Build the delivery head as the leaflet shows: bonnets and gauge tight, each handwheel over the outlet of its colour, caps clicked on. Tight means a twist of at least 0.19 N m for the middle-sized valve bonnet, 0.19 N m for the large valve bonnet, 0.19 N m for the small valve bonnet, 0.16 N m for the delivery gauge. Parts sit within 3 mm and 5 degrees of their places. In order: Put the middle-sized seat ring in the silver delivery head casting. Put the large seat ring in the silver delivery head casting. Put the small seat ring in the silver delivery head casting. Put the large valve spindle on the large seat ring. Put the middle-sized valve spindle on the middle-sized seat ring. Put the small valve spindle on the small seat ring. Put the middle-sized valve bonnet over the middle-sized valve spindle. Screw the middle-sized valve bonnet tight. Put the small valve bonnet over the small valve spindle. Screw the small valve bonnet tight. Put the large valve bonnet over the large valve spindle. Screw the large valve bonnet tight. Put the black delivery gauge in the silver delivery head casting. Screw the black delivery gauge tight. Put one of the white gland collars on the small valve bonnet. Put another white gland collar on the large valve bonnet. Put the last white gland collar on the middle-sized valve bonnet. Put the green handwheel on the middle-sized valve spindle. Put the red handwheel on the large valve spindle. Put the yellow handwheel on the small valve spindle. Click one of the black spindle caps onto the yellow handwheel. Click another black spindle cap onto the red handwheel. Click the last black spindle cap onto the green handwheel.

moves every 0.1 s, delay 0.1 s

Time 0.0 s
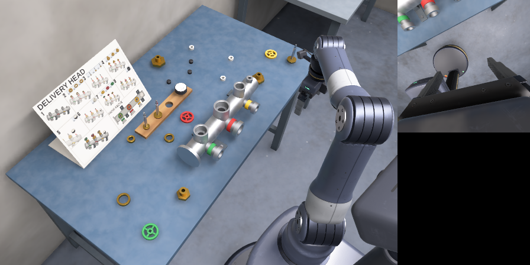C554 R592730447500600500567500574110e587649366

hold
R500497500
R500490500e500491500
R500482499e500482500
R500476499e500478499
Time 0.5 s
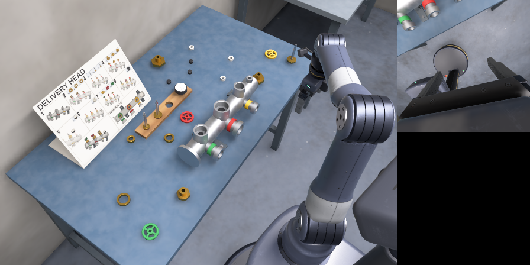C554 R592727447500600500567500574110e587647366

R500475500e500479499
R500477500e500479500
R500482500e500479501
R500488500e500482502
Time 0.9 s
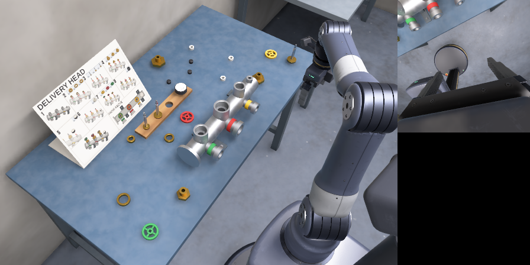C554 R592716447500600500567500574110e587638365

hold
hold
hold
hold
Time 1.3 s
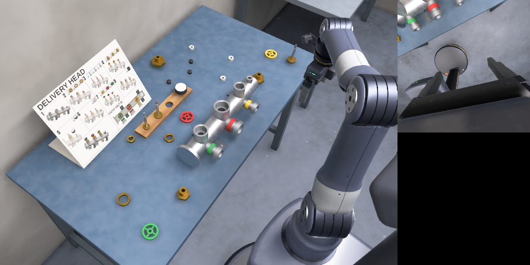C554 R592715447500600500567500574110e587633366

hold
B502498500
B507493501
B515486503
B523477505
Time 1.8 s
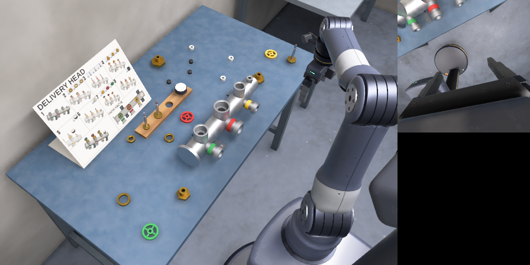C554 R592714448500600501567500574110e586634367

B530470506
B537464507
B542460509
B545456509
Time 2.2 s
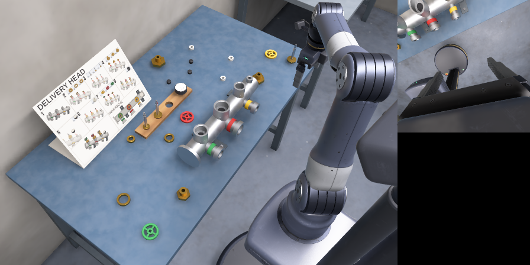C554 R589714466500600501566500575110e585633385

B546455509
B546455509
B545456510
B541459509
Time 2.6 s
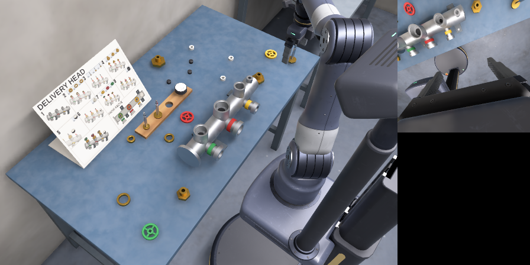C554 R583715494500600500564500577110e582633412

B537463508
B532469506
B525476505
B516484503
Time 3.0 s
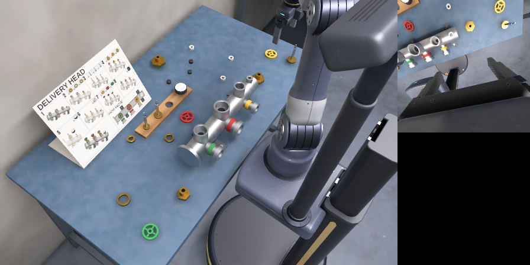C554 R578715517500600500562500579110e578634435

B508492502
hold
hold
B501499500
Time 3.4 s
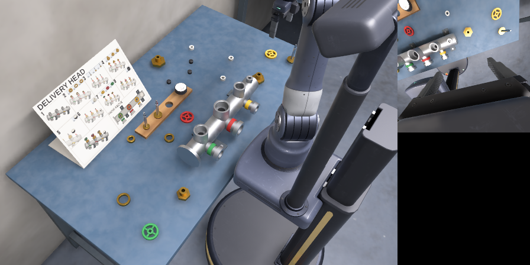C554 R576715523500600500561500579110e577634441

B502498500
B503497500
B503497500
B504496501
